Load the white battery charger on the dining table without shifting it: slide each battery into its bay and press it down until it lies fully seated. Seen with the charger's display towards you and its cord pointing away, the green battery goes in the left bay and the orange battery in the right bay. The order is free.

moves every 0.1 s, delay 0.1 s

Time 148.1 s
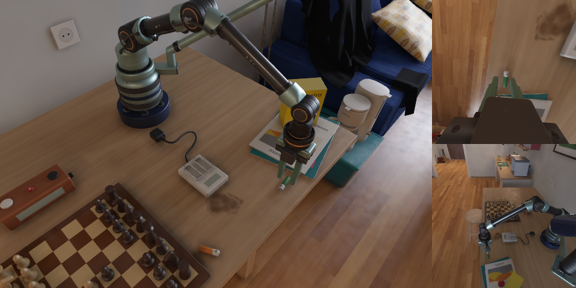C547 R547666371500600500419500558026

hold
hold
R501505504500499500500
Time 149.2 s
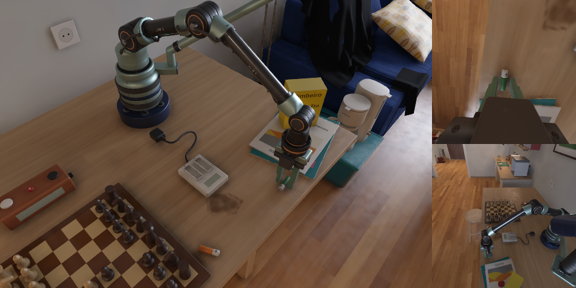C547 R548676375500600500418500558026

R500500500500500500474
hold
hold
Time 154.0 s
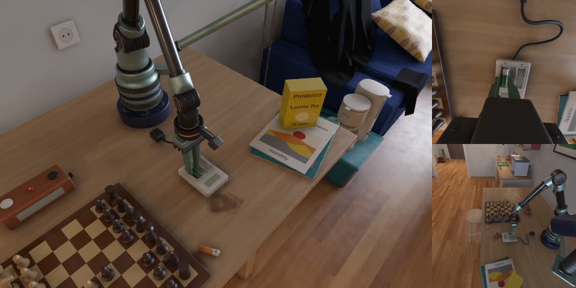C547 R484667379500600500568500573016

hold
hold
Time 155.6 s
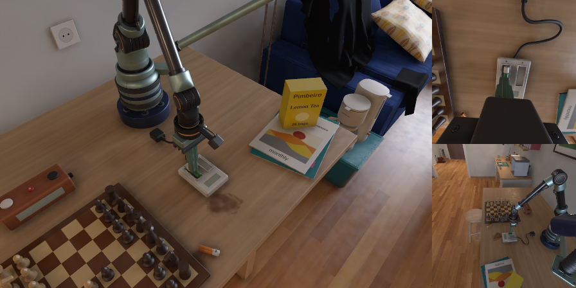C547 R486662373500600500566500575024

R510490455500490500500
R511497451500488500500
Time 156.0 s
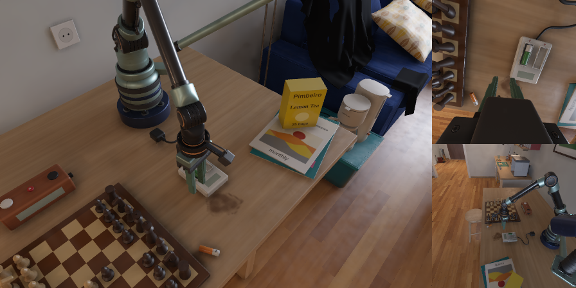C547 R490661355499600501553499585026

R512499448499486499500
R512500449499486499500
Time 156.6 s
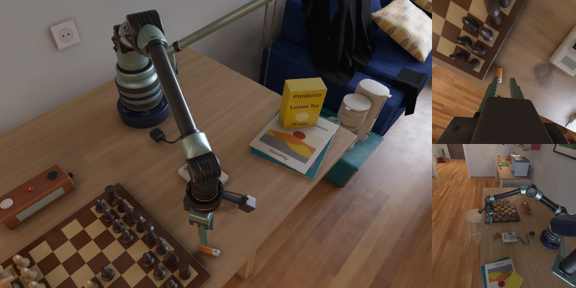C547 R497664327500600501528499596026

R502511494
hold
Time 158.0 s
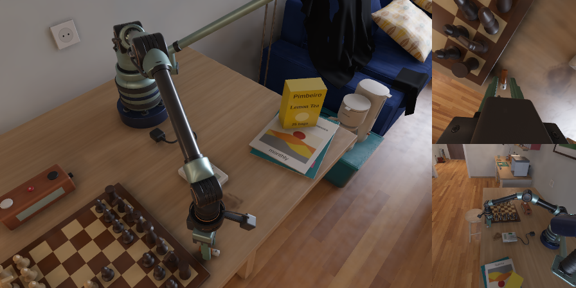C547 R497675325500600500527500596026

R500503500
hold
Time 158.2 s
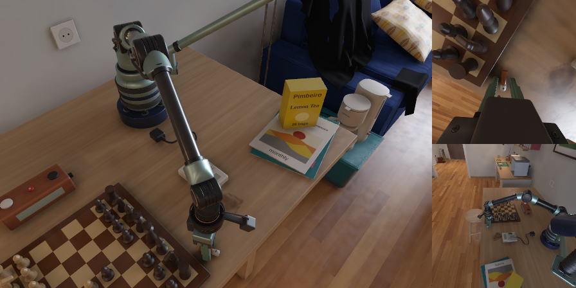C547 R497676325500600500527500596026

hold
R500500500500500500474
hold
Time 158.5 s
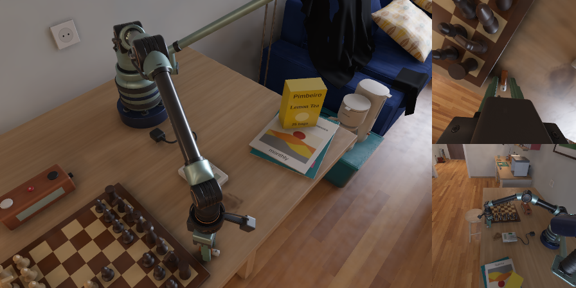C547 R497676325500600500527500596026

hold
hold
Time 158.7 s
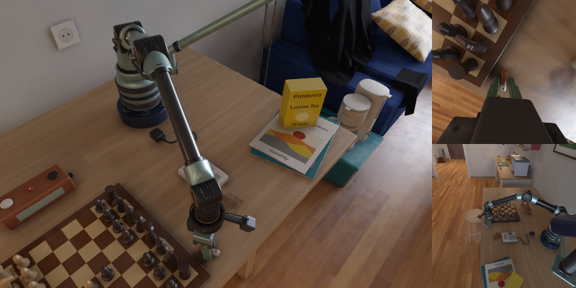C547 R497676325500600500527500596013

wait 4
R500491500
R500481501500499500500
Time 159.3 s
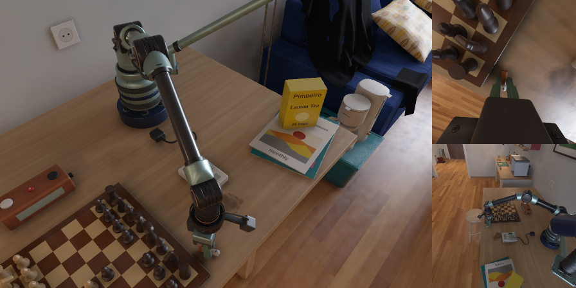C547 R497675325500600500527500596012

R499470505500493500500
R499464510500485500500
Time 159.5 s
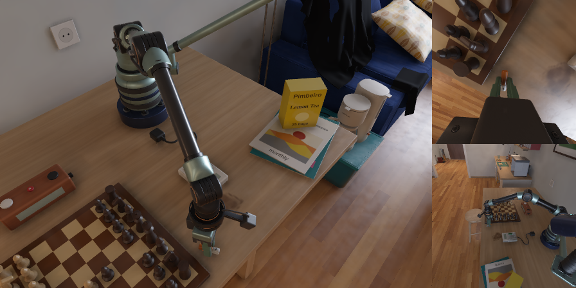C547 R497671326500600500525500597012

R498472522500471500500
R497485533500458500500
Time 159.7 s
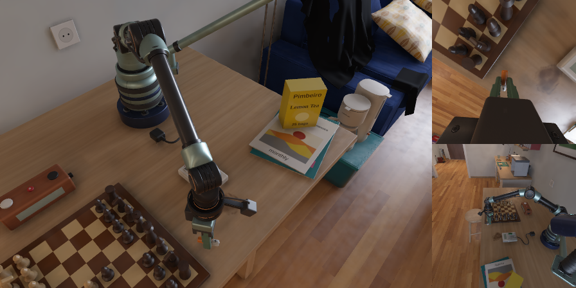C547 R497663329500600499511501599012

R497494538500453500500
R497498539501452500500
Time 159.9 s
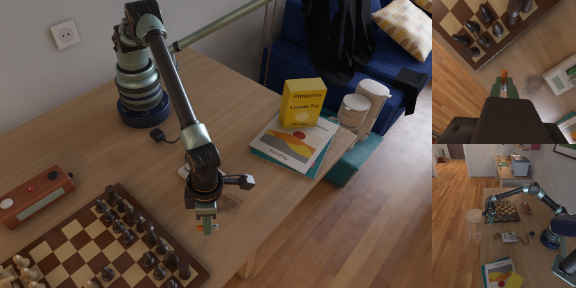C547 R496661336501600499477501597012

R496500540501451501500
R496501540501451500500
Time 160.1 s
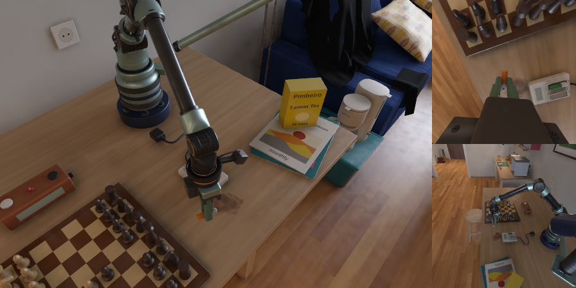C547 R495660345500600499444501583012

R497501540500451500500
R497500539500452500500
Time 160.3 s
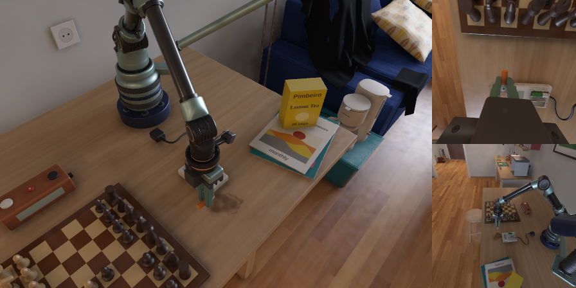C547 R494661356501600499413501550012

R496500538501451501500
R496500537501451501500
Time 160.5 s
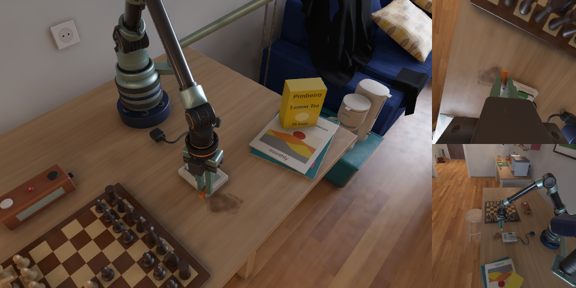C547 R493661362501600499403501524012

R497500538501451500500
R497501538500452500500
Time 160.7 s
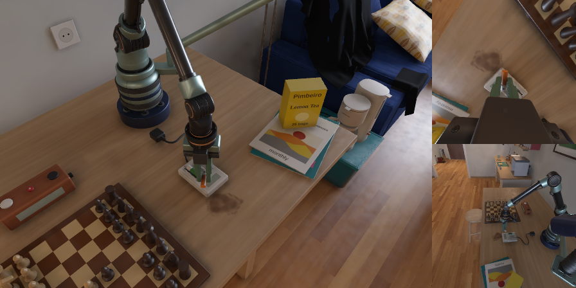C547 R492661372501600499402500479012

R496504538500453500500
R497508535501458501500
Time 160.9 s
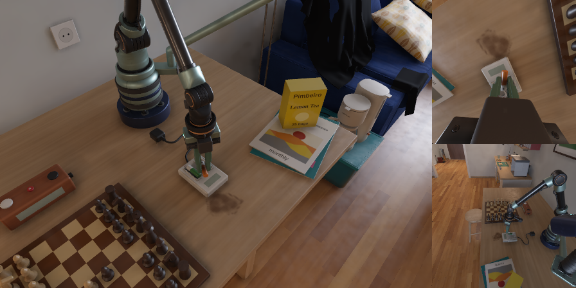C547 R492661378501600499411500454012

R498513523501473501500
R499516512500487500500
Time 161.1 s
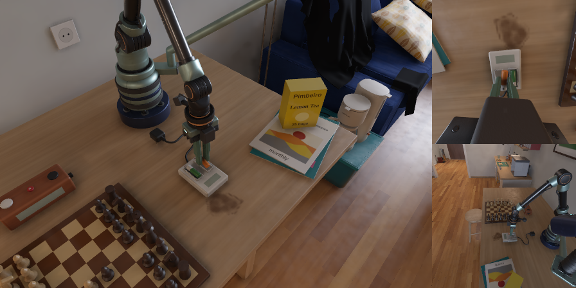C547 R491663385500600500427500431012

R499511504500496500500
R500504500
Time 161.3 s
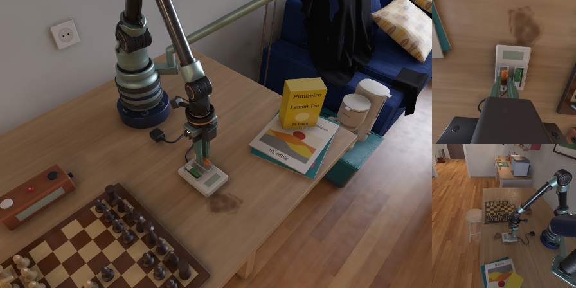C547 R491667387500600500432500427012

hold
R500500500
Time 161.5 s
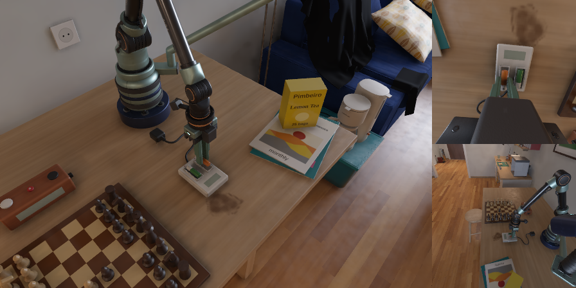C547 R491667387500600500432500427012

hold
hold
R500502500
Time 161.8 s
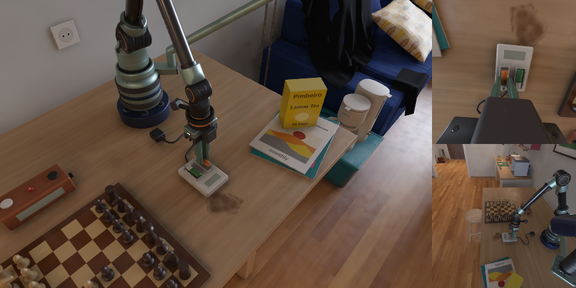C547 R491667387500600500432500427012

R501505499
R501507499
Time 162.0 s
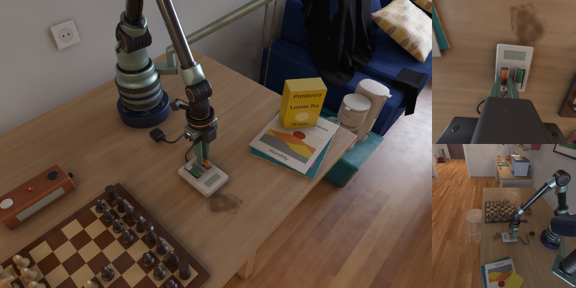C547 R491668387500600500432500427012

R500506500
R500504500
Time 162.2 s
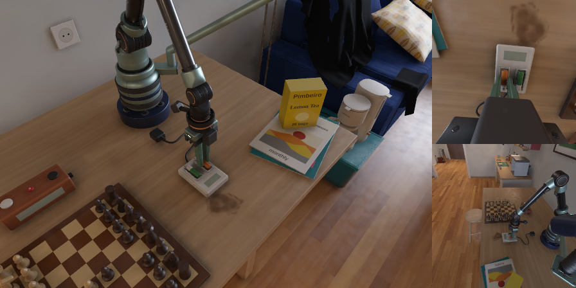C547 R491669387500600500432500427012

R500502500500500500510
R500501500500500500504
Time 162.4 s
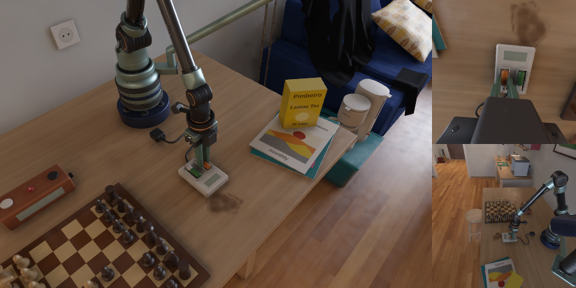C547 R491670387500600500432500427012

R500500500
R500495500
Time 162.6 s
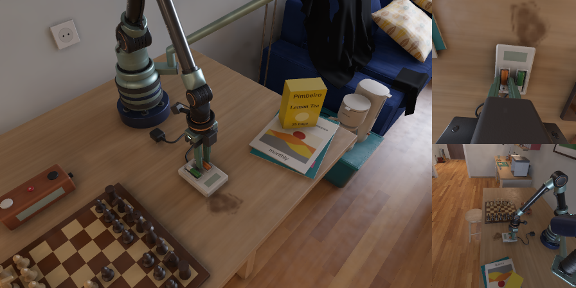C547 R491670387500600500432500427016

R500491500
R500493500
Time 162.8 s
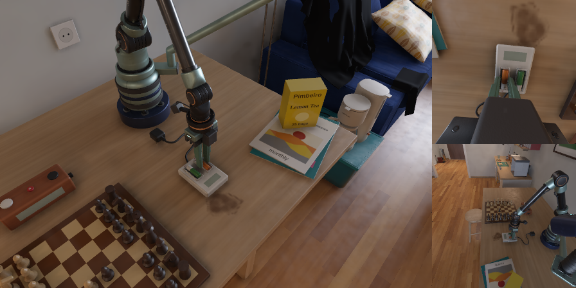C547 R491668387500600500432500427016

R500497500
hold
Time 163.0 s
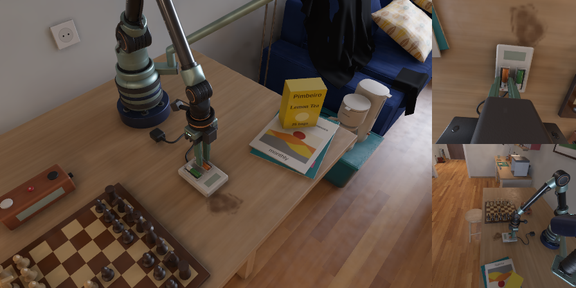C547 R491667387500600500432500427016

hold
R500500500500500500484
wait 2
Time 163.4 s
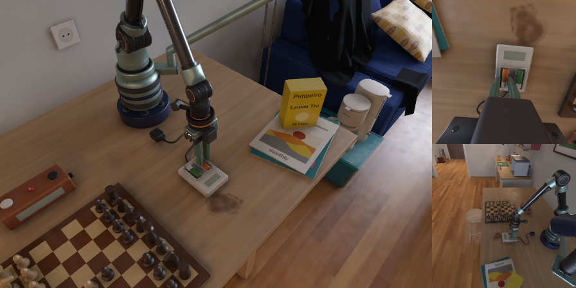C547 R491667387500600500432500427016

hold
hold
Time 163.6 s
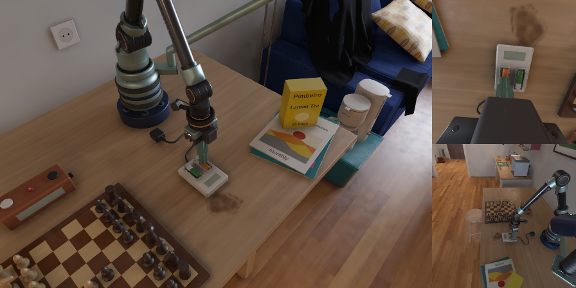C547 R491667387500600500432500427000

R500502500
R500505500
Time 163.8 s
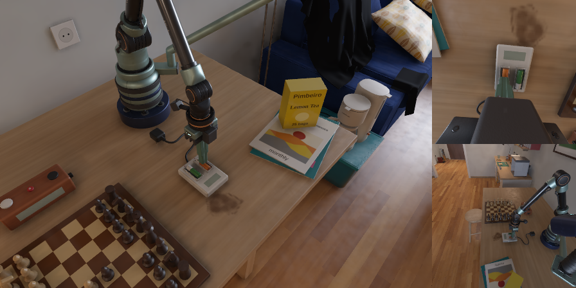C547 R491668387500600500432500427000

R500508500
R500508500
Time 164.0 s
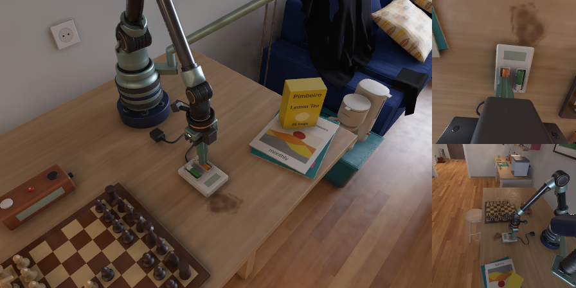C547 R491668387500600500432500427000

R500509500
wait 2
R500498500
R500487500500500500540
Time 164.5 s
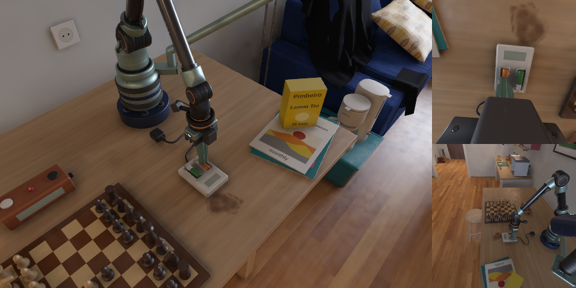C547 R491668387500600500432500427000

R500473500500500500540
R500465500500500500540
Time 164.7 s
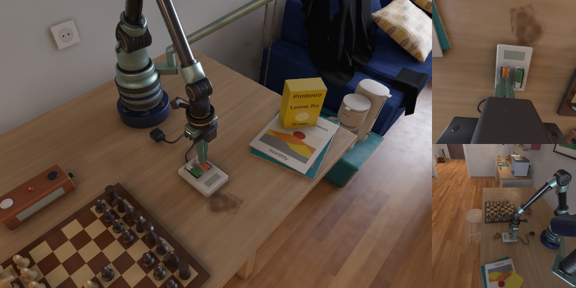C547 R491660387500600500432500427040

R500463500500500500519
R500465500
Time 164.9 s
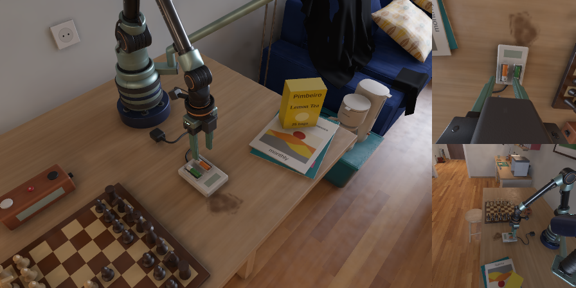C547 R491654387500600500432500427050

R500472500
R500482500
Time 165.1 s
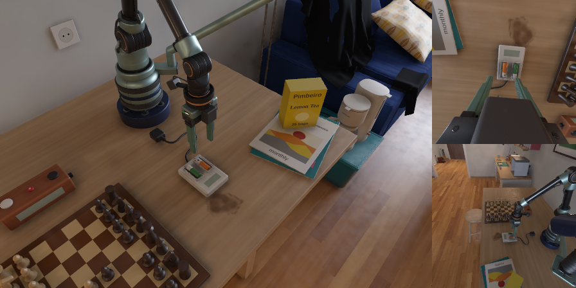C547 R491647387500600500432500427050

R500491500
hold
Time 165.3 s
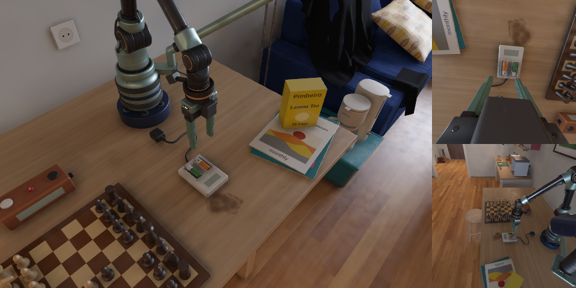C547 R491646387500600500432500427050

hold
hold
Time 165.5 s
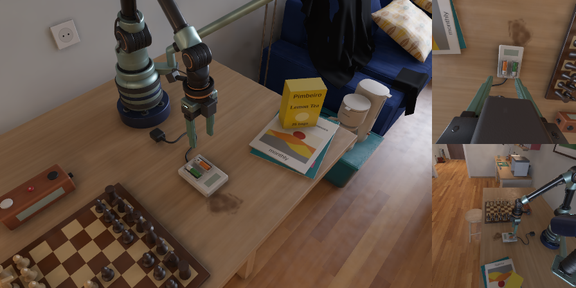C547 R491646387500600500432500427050

hold
hold
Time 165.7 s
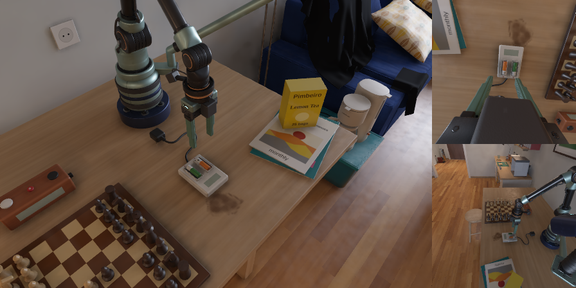C547 R491646387500600500432500427050

hold
hold
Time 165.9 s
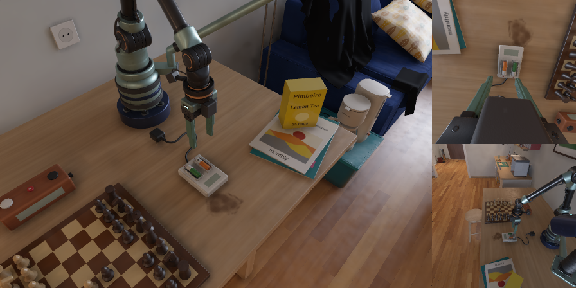C547 R491646387500600500432500427050

hold
hold
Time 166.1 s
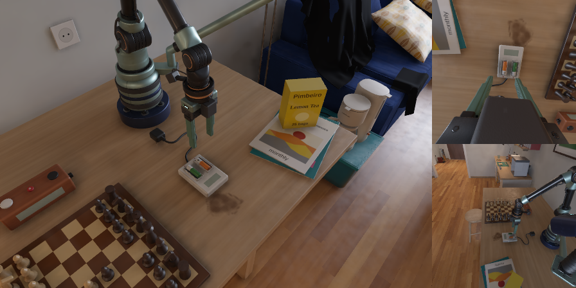C547 R491646387500600500432500427050

done
